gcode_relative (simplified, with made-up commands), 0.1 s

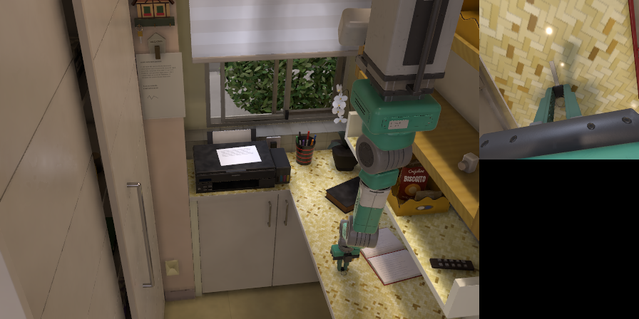R 294 -81 793, 1 0 -100, 0 -100 0, 17. Base. Camera -1076 560 2374, 81 -11 -58, -13 -99 1

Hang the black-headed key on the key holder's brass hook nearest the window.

G91 G1 X2.0 Y6.0 Z9.8 A-0.3 B-0.5 C1.0 S0.2
